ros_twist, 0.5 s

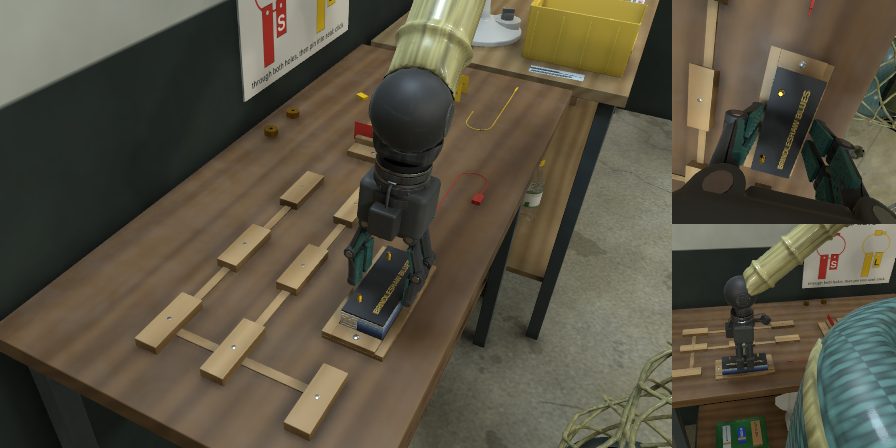R 537 196 49, 3 1 -100, -100 1 -3, 62. Camera 340 752 580, 35 -71 -61, -89 -46 3

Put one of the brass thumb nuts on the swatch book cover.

twist: {linear: {x: 0.073, y: -0.065, z: 0.073}, angular: {x: 0.00, y: -0.01, z: 0.00}}
gripper: {position: 0.062}
